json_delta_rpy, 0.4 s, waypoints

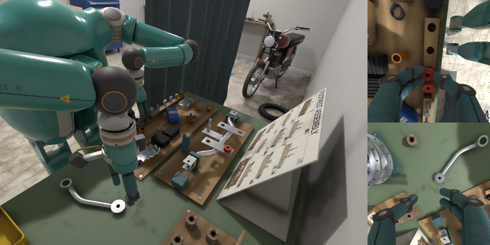R 521 -173 968, 0 1 -100, -90 44 1, 43, tips 0 -31 146, 12 29 146, -12 29 147. L 269 116 889, 0 0 -100, -100 1 0, 15, tips 0 16 145, 12 -17 146, -12 -15 146. Base. Camera 747 -351 1346, -40 71 -57, 83 54 9

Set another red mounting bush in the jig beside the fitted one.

{"right": {"position": {"x": -0.2, "y": 0.4, "z": -0.4}, "rotation": {"roll": 0.4, "pitch": -0.3, "yaw": 0.0}, "thumb": {"thumb_x": 0.0, "thumb_y": 0.0, "thumb_z": 0.1}, "index": {"index_x": 0.0, "index_y": -0.2, "index_z": 0.0}, "middle": {"middle_x": 0.0, "middle_y": -0.1, "middle_z": -0.1}}, "left": {"position": {"x": 33.0, "y": 2.5, "z": 69.6}, "rotation": {"roll": -0.5, "pitch": 0.1, "yaw": -11.5}, "grip": 0.01, "thumb": {"thumb_x": 0.0, "thumb_y": -14.8, "thumb_z": -6.5}, "index": {"index_x": 0.0, "index_y": 12.0, "index_z": -3.9}, "middle": {"middle_x": 0.0, "middle_y": 10.9, "middle_z": -3.9}}, "base": {"forward": -0.3, "left": 0.2, "turn_left": 0.0}}
